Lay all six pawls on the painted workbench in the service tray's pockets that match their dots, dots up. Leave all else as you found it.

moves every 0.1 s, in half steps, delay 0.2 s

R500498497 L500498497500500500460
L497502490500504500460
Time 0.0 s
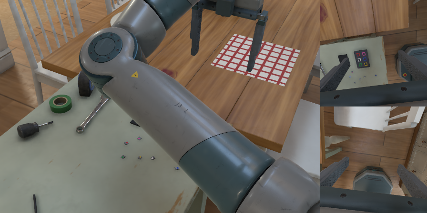C540 R655618414500600500589500454128e691584345 L533613429500600500589500454128e478582376

L489510478500512500460
L477524460500520500460
L466538438500528500460
L452552421500534500460
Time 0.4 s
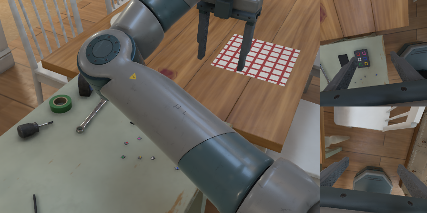C540 R655618415500600500589500454128e691584345 L532615427500600500586500450059e475584374

L446562408500538500500
L442572403500540500500
L442576401500542500500
L444584402500542500500
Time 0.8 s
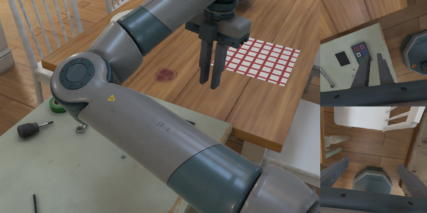C540 R655618414500600500589500454128e691584345 L523625414500600501574501433019e464590362

L447588407499542498500
Re496500501 L450598415499542498500e446536395
L455606424497542500500
L466606438500540500500
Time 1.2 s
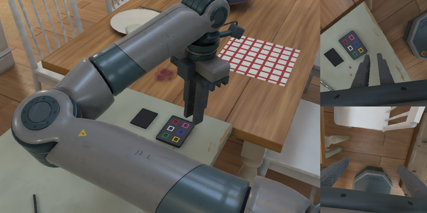C540 R655618414500600500589500454128e691584345 L514640399500600501557501418019e453596344

L476598455500536500500
L485578471500530500500
L494556485500522500500
L497534492500514500500
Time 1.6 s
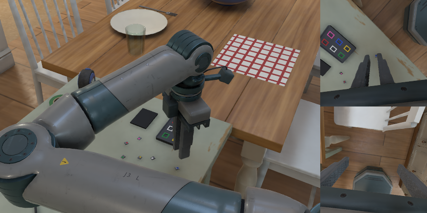C540 R655618414500600500589500454128e691584345 L509656391500600500538500407019e449599332

hold
L500504497
hold
hold
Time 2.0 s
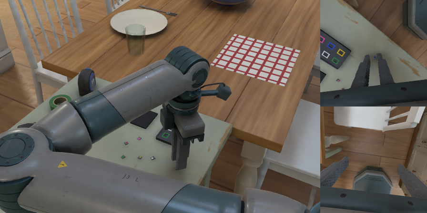C540 R655618414500600500589500454128e691584345 L509661390500600500532500405019e448599331

hold
hold
L502496496
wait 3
L499502496
L496508495
L495514494500498500500
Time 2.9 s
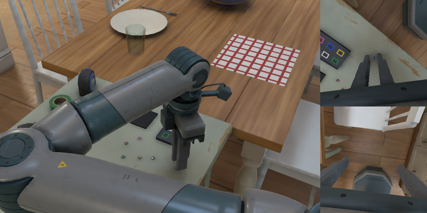C540 R655618414500600500589500454128e691584345 L509661390500600500532500405019e448599331

L495516494
L496516495
L499514496
Le500508500
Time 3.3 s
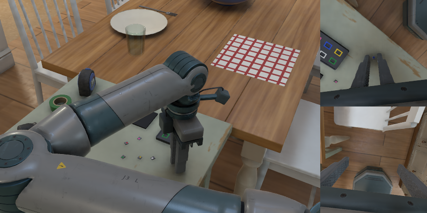C540 R655618414500600500589500454128e691584345 L508664389500600500533500406019e448599330

hold
hold
hold
hold
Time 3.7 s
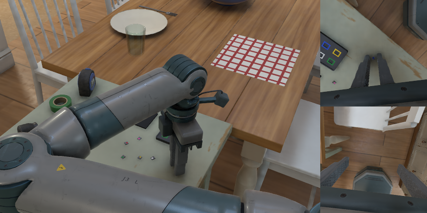C540 R655618414500600500589500454128e691584345 L508665389500600500533500406019e448600329

L500498497
L500494497
hold
hold
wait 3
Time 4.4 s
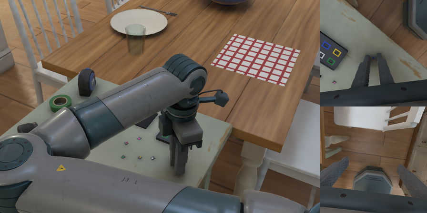C540 R655618414500600500589500454128e691584345 L508664389500600500533500406019e448600329

L500496497500500500481
hold
hold
hold
L500494500
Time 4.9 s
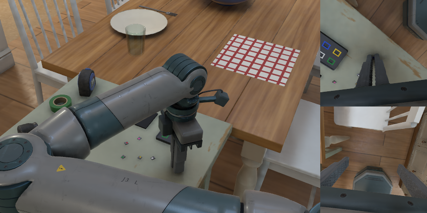C540 R655618414500600500589500454128e691584345 L508664389500600500533500406007e448600329

L502486499
L502476506500494500500
L503466518500482500500
L505464544500464500500
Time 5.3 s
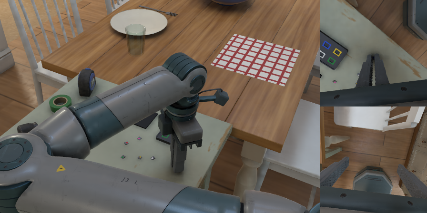C540 R655618415500600500589500454128e691584345 L508663389500600500533500406007e448600330

L508468574500448500500
L513478600500438500500
L515490616501430502500
L516502614501430502500
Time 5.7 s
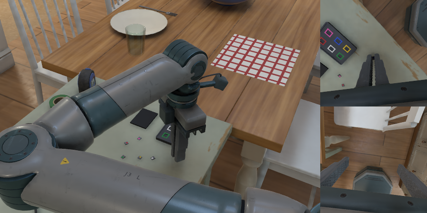C540 R655618414500600500589500454128e691584345 L509658397500600499552499414007e451598338

L514516598501434502500
L509522571503444500500
L504522542503458500500
L502516519503472500500
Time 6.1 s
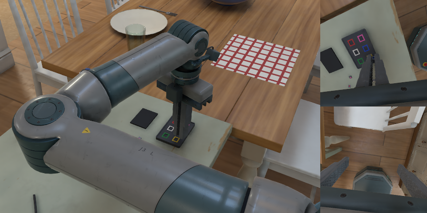C540 R655618415500600500589500454128e691584345 L511659415500600499580499440007e457596352

hold
hold
hold
hold
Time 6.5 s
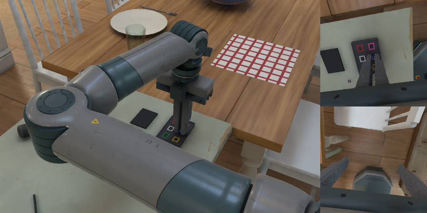C540 R655618414500600500589500454128e691584345 L511662419500600500588500453007e458596353

L500500497500498500500
L500502497
L500504497
L500504497
L500504497
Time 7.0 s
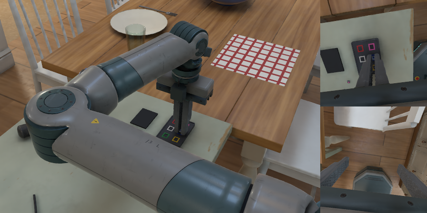C540 R655618414500600500589500454128e691584345 L511662419500600500589500454007e458596353

hold
hold
hold
hold
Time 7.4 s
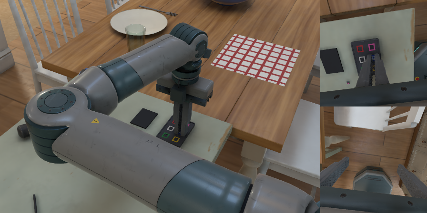C540 R655618414500600500589500454128e691584345 L511663419500600500589500454007e458596353

hold
hold
hold
L500498497500500500510
L500498497500500500503
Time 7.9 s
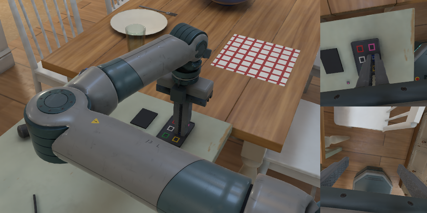C540 R655618415500600500589500454128e691584345 L511663419500600500589500454007e458596353

L500494497
L500484497
L494474495500502500500
L482468493500504500500
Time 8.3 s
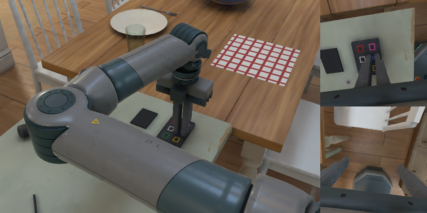C540 R655618415500600500589500454128e691584345 L511663419500600500589500454010e458596353

L460470490500508500500
L434474485500510500500
L411482482500514500509
Re496500501 L397492477501516502500e471514439
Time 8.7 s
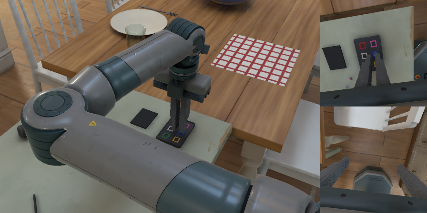C540 R655618414500600500589500454128e691584345 L508659418500600500588500452010e456596349

L400502478501516502500
L411510479501514502500
L432514484500510500500
L456516488500508500500
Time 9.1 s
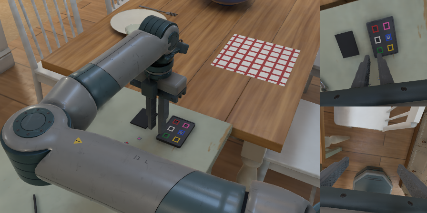C540 R655618414500600500589500454128e691584345 L492658415500600500583500444019e451598339

L475514494
hold
hold
hold
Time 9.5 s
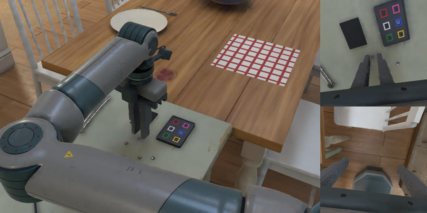C540 R655618414500600500589500454128e691584345 L484661414501600500581499441019e450599336

hold
L500506497
L500516497
L500518497500502500500
L500514497
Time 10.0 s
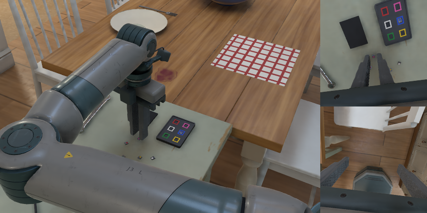C540 R655618414500600500589500454128e691584345 L484662414500600500581500441019e450599336

hold
L500502497
hold
hold
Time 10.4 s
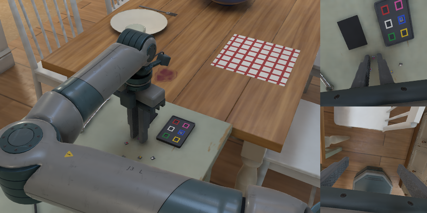C540 R655618415500600500589500454128e691584345 L484664414500600500580500440019e450599335

L502498499501500502481
hold
hold
hold
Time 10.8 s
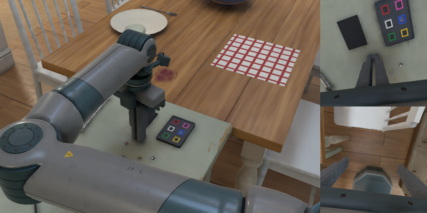C540 R655618414500600500589500454128e691584345 L484664414500600500580500440007e450599336

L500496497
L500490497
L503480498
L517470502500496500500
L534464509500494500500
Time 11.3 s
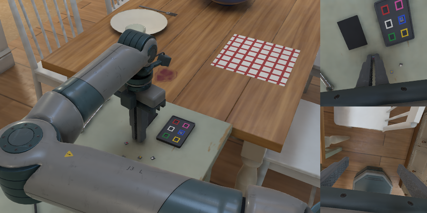C540 R655618415500600500589500454128e691584345 L484663414500600500580500440007e450599336

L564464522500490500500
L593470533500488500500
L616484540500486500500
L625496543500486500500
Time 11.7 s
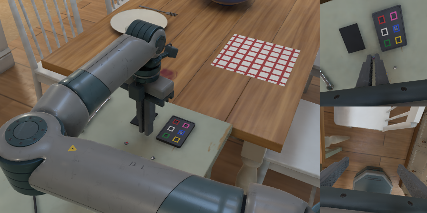C540 R655618414500600500589500454128e691584345 L492658417500600500583500444008e452597342

L612510538499486498500
L591518531500486497500
L560520520
L534518509502492499500
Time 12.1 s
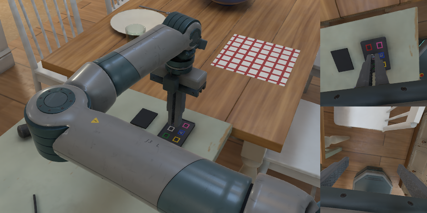C540 R656618415500600500589500454128e691584345 L511659424500600499587500451007e460596356

L517510502
L507504500
hold
hold
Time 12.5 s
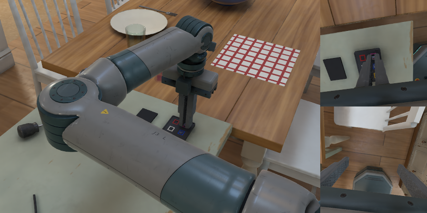C540 R655618414500600500589500454128e691584345 L515662425500600500589500454007e461596359

hold
L499500498
L500502500
L500504500
L502504499
hold
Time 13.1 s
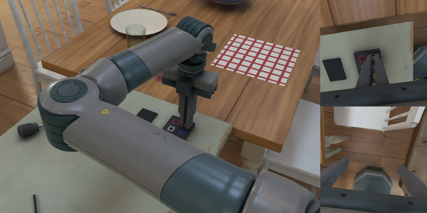C540 R655618414500600500589500454128e691584345 L515662425500600500589500454007e462596359

L500500497
hold
hold
L500498497500500500510
L500498497500500500503
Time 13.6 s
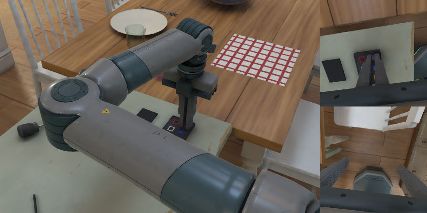C540 R655618414500600500589500454128e691584345 L515663426500600500589500454007e462596359

L500494497
L500484497
L496474491500504500500
L485468476500514500500
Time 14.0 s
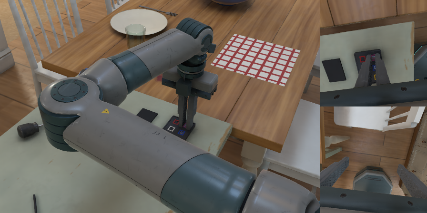C540 R655618415500600500589500454128e691584345 L515663425500600500589500454010e462596359

L467470453500526500500
L447474427500536500500
Re496500501 L432482406500546500509e448516404
L422492394500552500500e445522388
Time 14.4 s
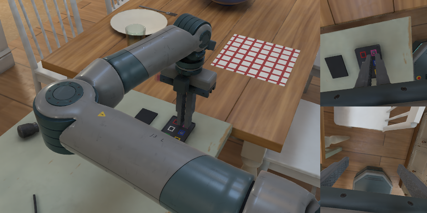C540 R655618415500600500589500454128e691584345 L512659421500600500584500446010e458596353

L425502394500552500500e453524388
L432510404500548500500e462520396
L449514426500540500500e474514419
L464518449498530501500e483510445
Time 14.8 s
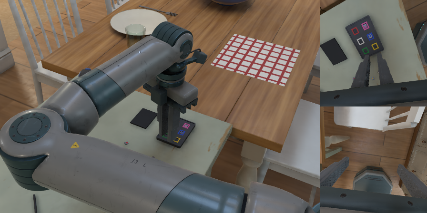C540 R655618414500600500589500454128e691584345 L499658405500600501566500425019e449599334

L481514472498520501500
L492508486
hold
hold
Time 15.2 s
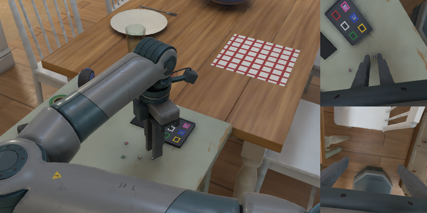C540 R655618414500600500589500454128e691584345 L494660397500600500553500415019e447601326

hold
L500508497
L499516496
L499518496500502500500
L500514497
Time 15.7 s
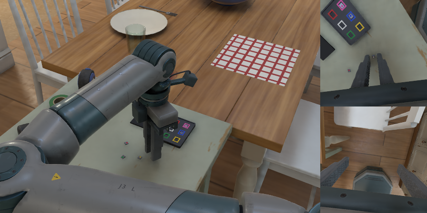C540 R655618414500600500589500454128e691584345 L493662397500600500552500414019e447601326

hold
L502502499
hold
hold
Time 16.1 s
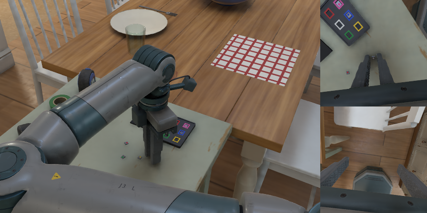C540 R655618414500600500589500454128e691584345 L493664397500600500551500414019e447601326

L500498497500500500481
hold
hold
hold
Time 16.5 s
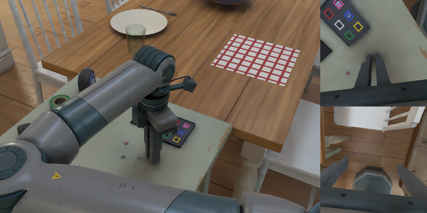C540 R655618414500600500589500454128e691584345 L493664397500600500551500414007e447601326

L500496497
L500490497
L502480499502498499500
L507470510502490499500
L513464523500480500500
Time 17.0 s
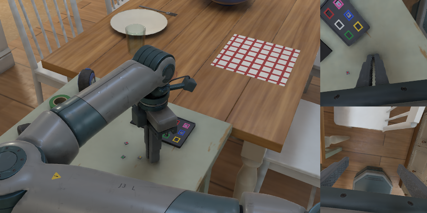C540 R655618415500600500589500454128e691584345 L493663397500600500551500414007e447601326

L525464549500468500500
L537472575500458500500
L546484593500450500500
L549496601501448502500
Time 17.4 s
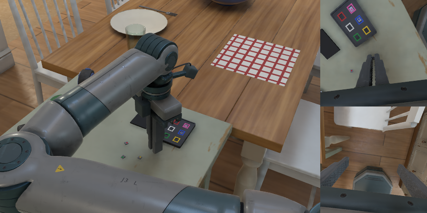C540 R655618414500600500589500454128e691584345 L496658403501600500564499423007e449599333

L543508590501450502500
L536518573501456502500
L522520546503464500500
L514518525503474500500
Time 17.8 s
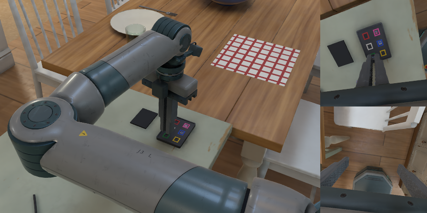C540 R655618415500600500589500454128e691584345 L503659419500600499583500444007e456596349

hold
hold
L502500499
L502498499500498500500
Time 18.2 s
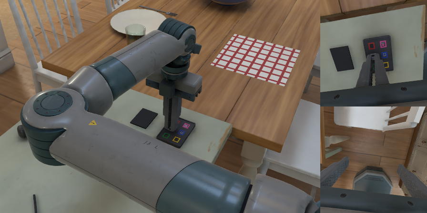C540 R655618414500600500589500454128e691584345 L505662422500600500588500453007e457596352

hold
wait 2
L500500497
L500502497500502500500
L500504497
